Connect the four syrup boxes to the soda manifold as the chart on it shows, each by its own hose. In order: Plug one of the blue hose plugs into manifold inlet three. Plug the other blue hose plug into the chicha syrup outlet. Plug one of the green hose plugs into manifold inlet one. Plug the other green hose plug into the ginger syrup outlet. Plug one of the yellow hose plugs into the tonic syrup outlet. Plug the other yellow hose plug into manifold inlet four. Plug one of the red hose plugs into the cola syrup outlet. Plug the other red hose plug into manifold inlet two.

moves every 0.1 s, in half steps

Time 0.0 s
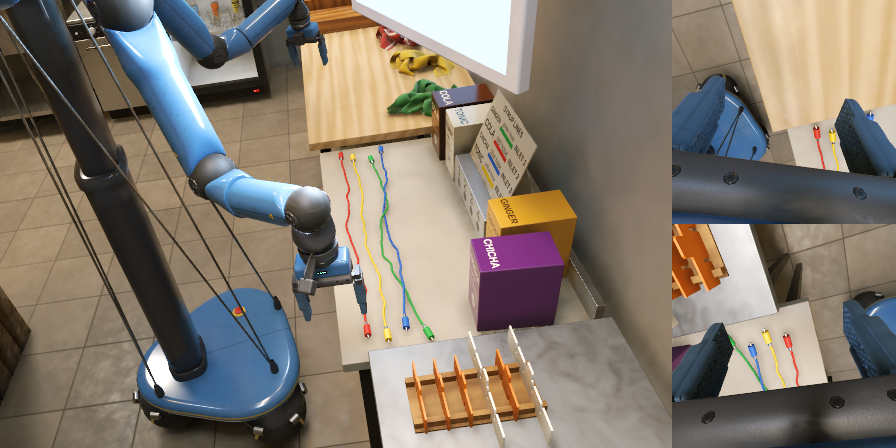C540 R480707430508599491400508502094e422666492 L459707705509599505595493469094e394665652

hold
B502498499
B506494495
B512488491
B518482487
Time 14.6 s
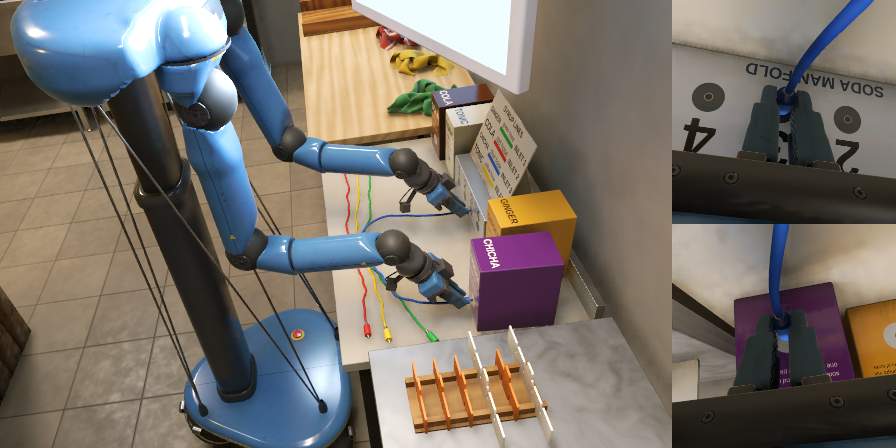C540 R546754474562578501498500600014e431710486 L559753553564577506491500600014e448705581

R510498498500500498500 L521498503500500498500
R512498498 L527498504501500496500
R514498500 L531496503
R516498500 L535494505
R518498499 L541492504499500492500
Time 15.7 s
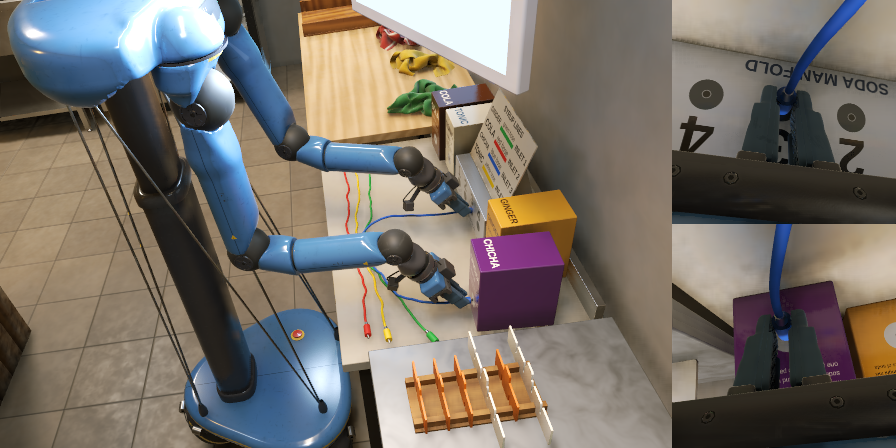C540 R547754474562579502498500600014e433710485 L562753553563577505491500600014e452704580

R504500499 L504498501501498494500
L494500501500500498500
L494500501
hold
hold
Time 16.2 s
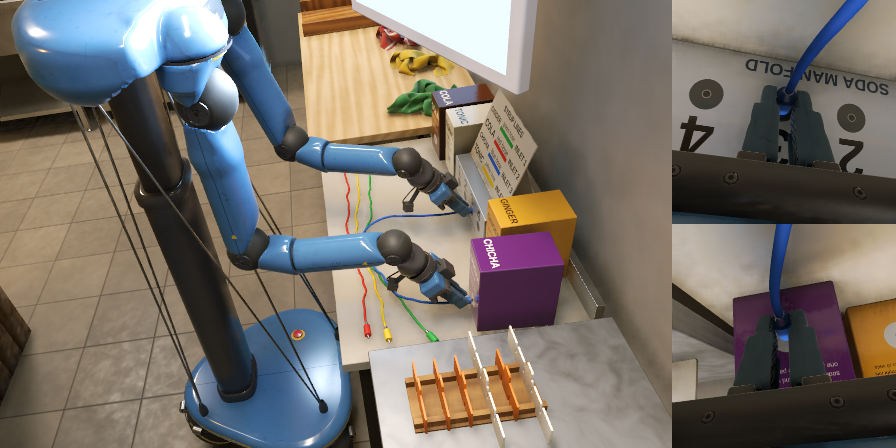C540 R547754474562578501498500600014e431710485 L561753553564576505491500600014e450705581

L500500500500500500500 B500500500
hold
hold
R508498499
L500500500500500500514
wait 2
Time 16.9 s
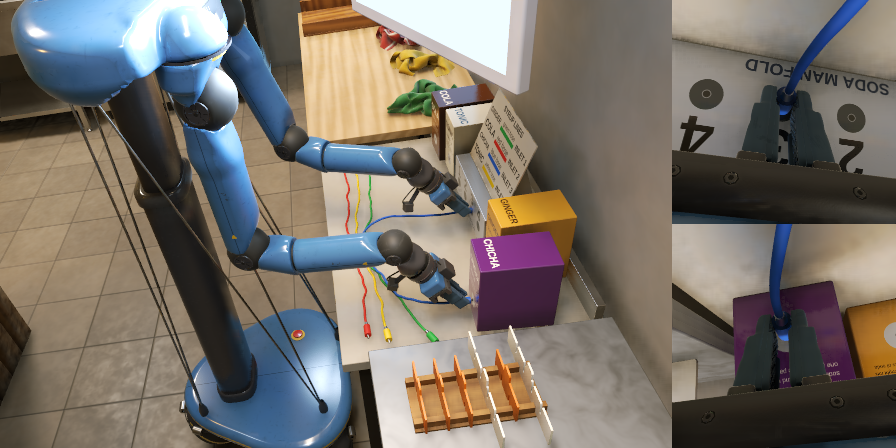C540 R547754474562578502498500600014e432710485 L561753553564576505492500600014e450705581

hold
hold
hold
L498494500
L490480498
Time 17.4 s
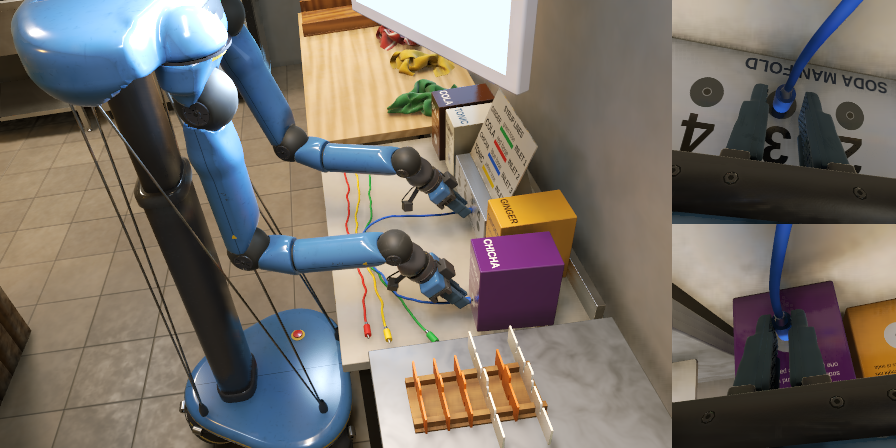C540 R547754474562579502498500600014e432710485 L561753553564576505491500600028e450705581

L485460492
L484436478500506502500
L488420463502512502500
L494418446502520500500
L496424434500528500500
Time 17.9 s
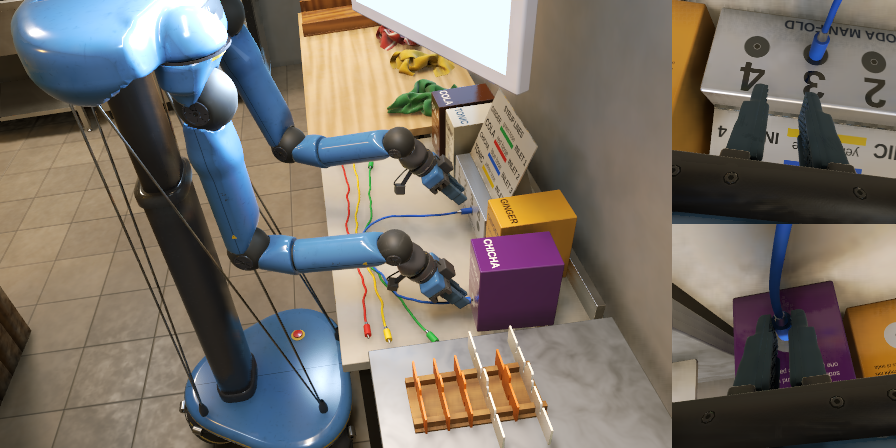C540 R547754474562579502498500600014e432710485 L557735546565576500500500600028e449705580

L500432423500532502500
L503438417500532502500
L506446410500532502500
L508452406500534502500
L507460404498534502500
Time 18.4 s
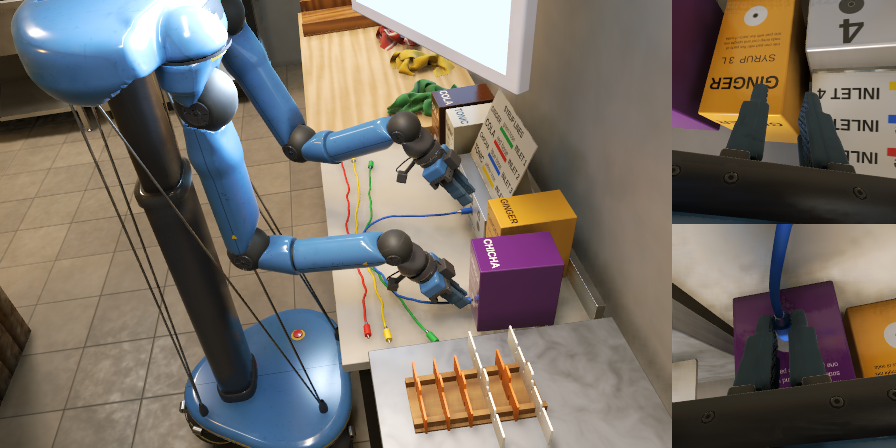C540 R547754474562579502497500600014e432710485 L558719522561577481531499595028e457700572

L509466401498534500500
L511472401500534500500
L512478397500532500500
L515488399500530500500
L515500403500524502500
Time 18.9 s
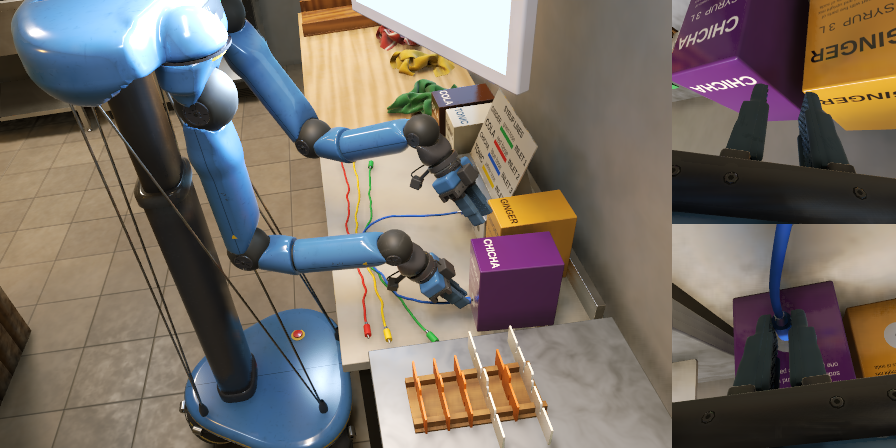C540 R547754474562579502497500600014e432710485 L560712495552578464558499581028e468691560

L515512417498512502500
L514518435498504500500
L510518460
L505516479
L503520493
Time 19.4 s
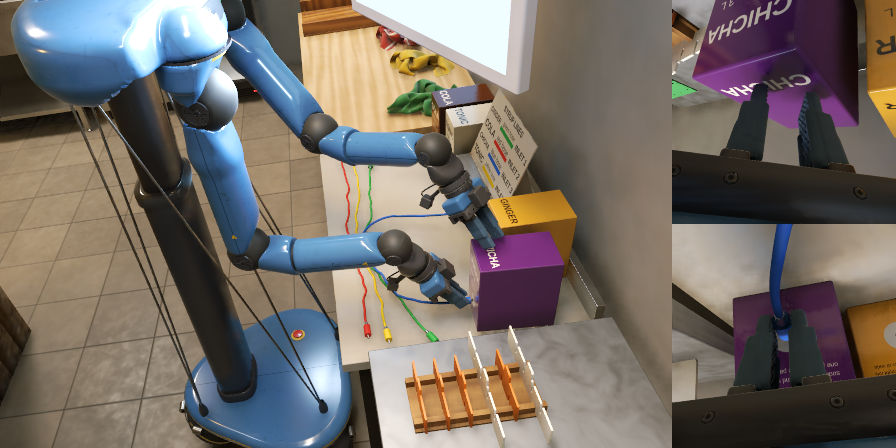C540 R547754474562578502497500600014e432710485 L563716479549578461563500578028e473682552

L502522500
L500524502
R508498499 L496536503
R512498500 L492546501
R518498501501500496500 L488554502
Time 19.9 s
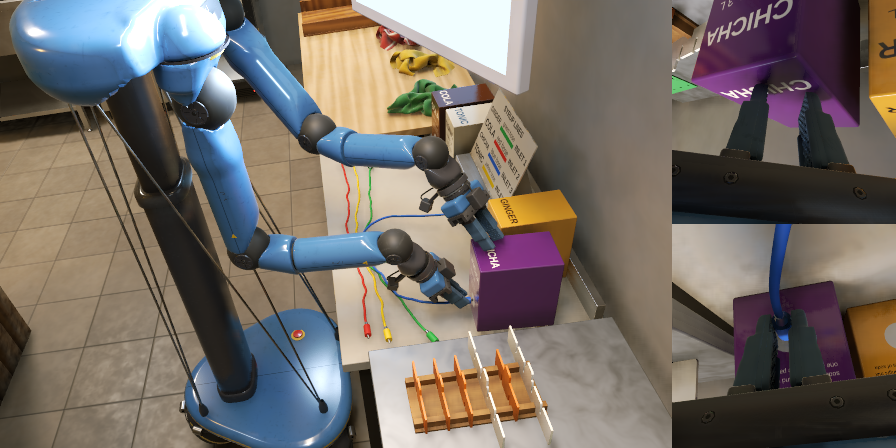C540 R547754474562579501498500600014e432710485 L563717479551575459563500578028e472683552

R524496500
R530496499
R536494500
R540492500501500492500
R544492499
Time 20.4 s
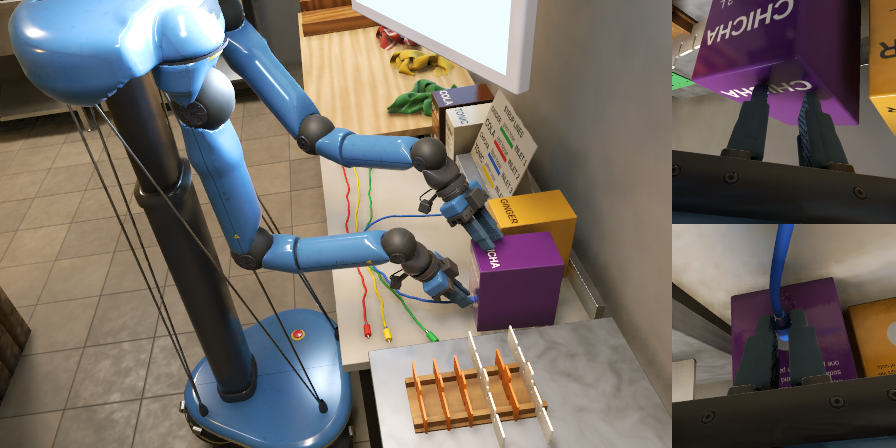C540 R548754474561579501499500600014e435710485 L563717479553574458562500578028e471684553

R542490499500498490500
hold
hold
R528494500500500490500 L494540501
R516496500501500492500 L500524500
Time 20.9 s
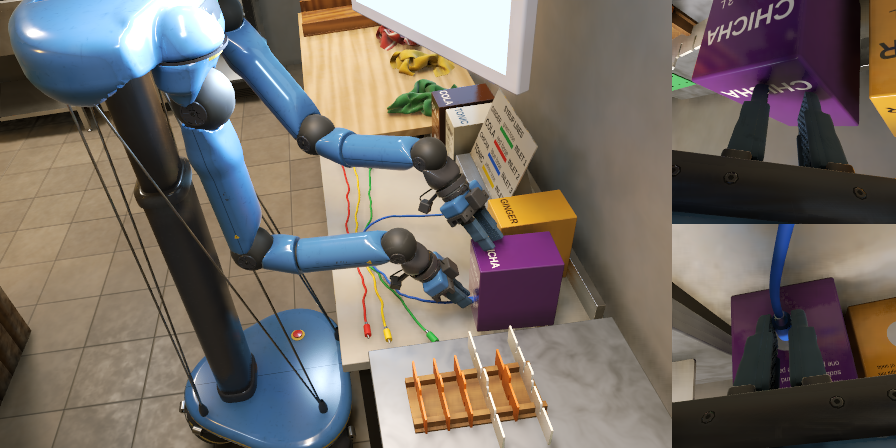C540 R548754474561579501498500600014e434710485 L563717479552575459562500578027e472684553

R504498499 L502506502
R492498499499498496500 L502490502
R492498499 L502486502
R492498501500500500500 L498488502
hold
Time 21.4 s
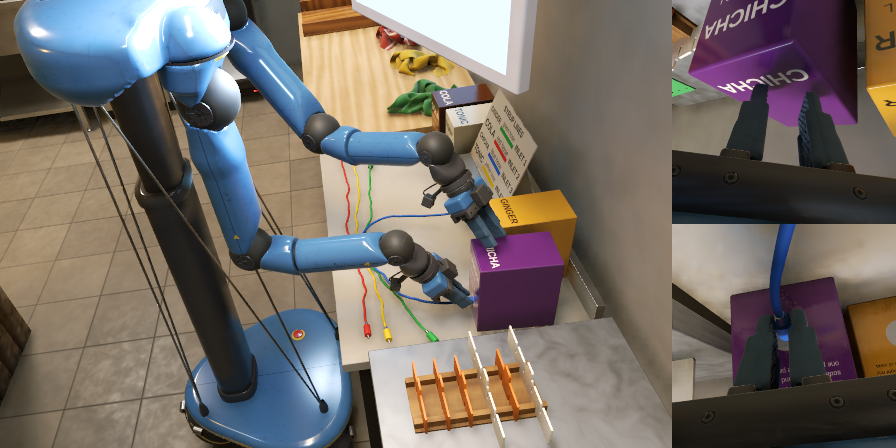C540 R548754474563578501498500600014e432710485 L564715479549578460563500578028e473682552

hold
hold
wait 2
L496498499
hold
hold
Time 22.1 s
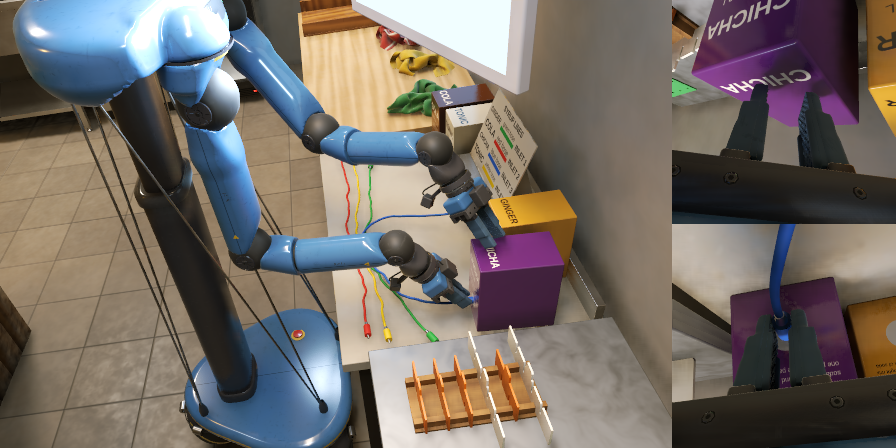C540 R548754474563578501498500600014e432710485 L564715479549578460563500578028e473682552

hold
R498498500500500500500
hold
L498498500
hold
R500500500
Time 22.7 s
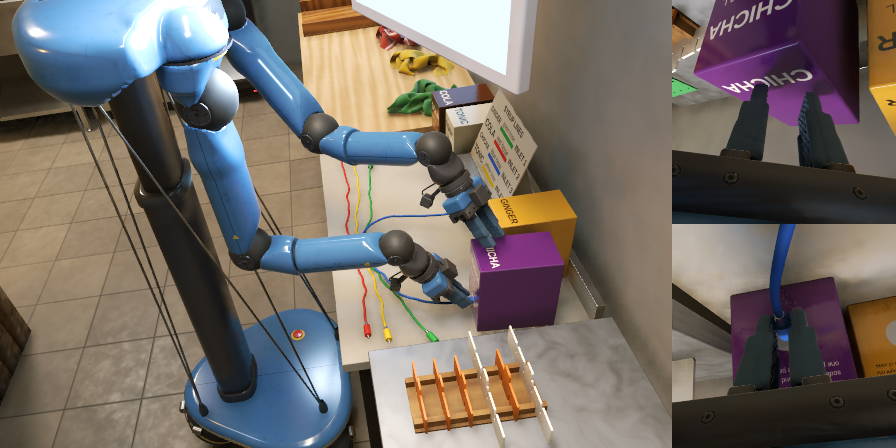C540 R548754474563578502498500600014e432710485 L563715479549578460563500578028e473682552

hold
hold
hold
R500500500500500500514
hold
hold
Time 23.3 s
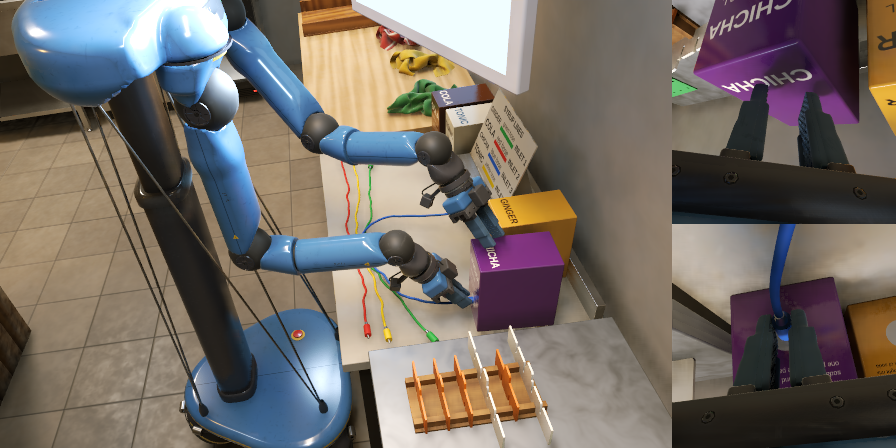C540 R548754474563578501498500600016e432710485 L563715479549578460563500578028e473682552

hold
hold
hold
R496498501 L498498502
R486490500 L488490512
R475484498500504500500 L476486526500494500500
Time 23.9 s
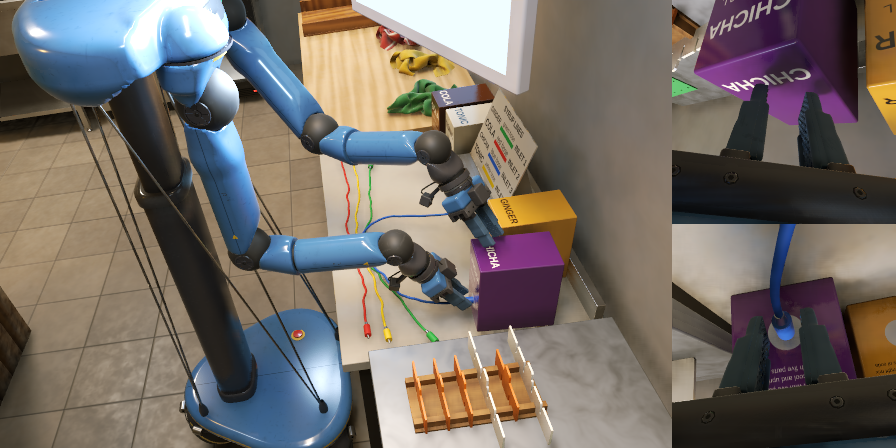C540 R548754474563578502498500600028e431710485 L563714479549578460563500578028e472683552

R473482496500514500500 L464492556500476500500
R473484496500522500500 L454500584500458500500
R475486494500526500500 L447510603500450500500
R477490493500526500500 L445516614500450500500
R479492493500526500500 L447522617502450500500
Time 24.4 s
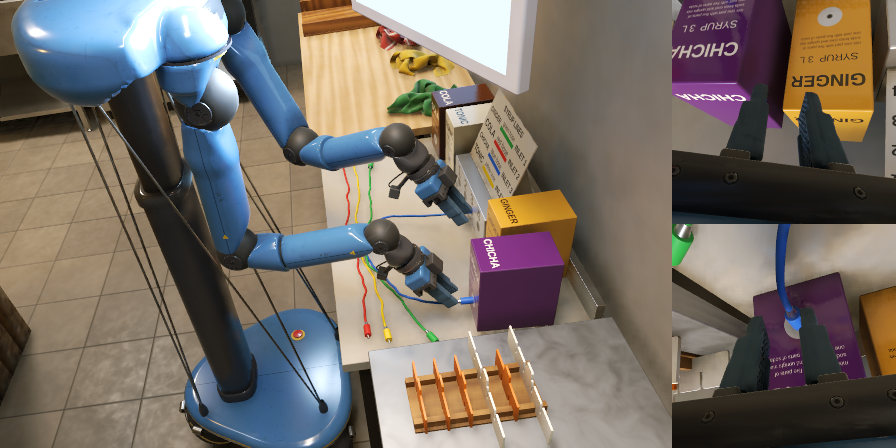C540 R540750472562578489517500599028e424710486 L550715503560578479532501595028e457697563

R481496495500526500500 L449526617502450500500
R481498495500524500500 L449528617500452500500
R483498493500524500500 L450528619500452500500
R483498495500524500500 L450530619502452500500
R483498495498524500500 L449532617502454502500
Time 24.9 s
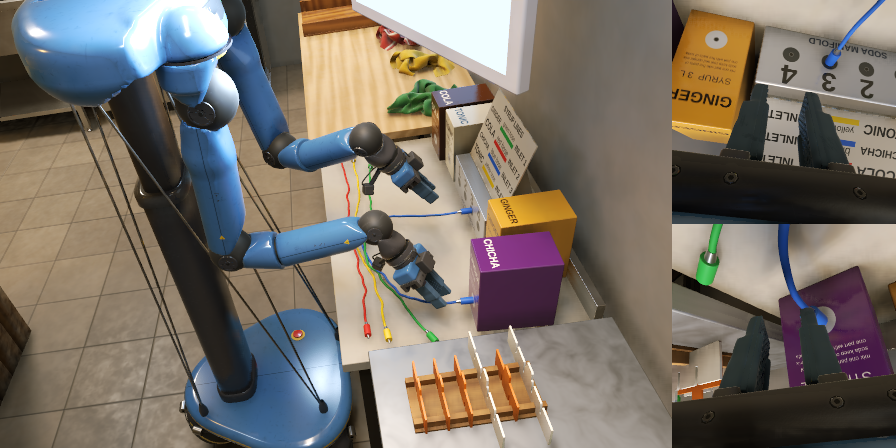C540 R535749471558578475540500592028e421710485 L536722535563577507487501599028e441707577

R483500495498524500500 L451532617500454502500
R483502493500524500500 L452534619500454500500
R485504492500524500500 L452534619502454500500
R485502494500524500500 L450534619502454500500
R485502494500524500500 L451536615502454500500
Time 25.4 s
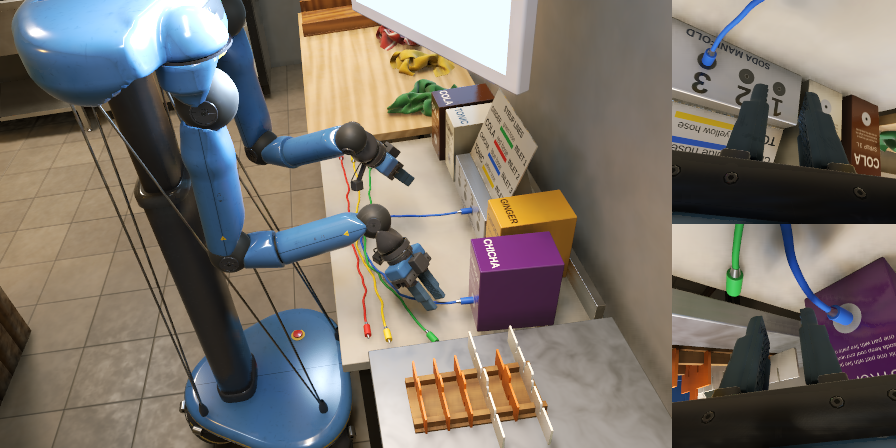C540 R531749469551577462560500580028e421710484 L522731567554578533448501585028e427710589

R485504492500524500500 L451538615502454502500
R487504492500524500500 L453536615500454502500
R487506492500524500500 L453538615500452500500
R487506494500524500500 L453540613502452500500
R487508492500526500500 L453540613502452500500
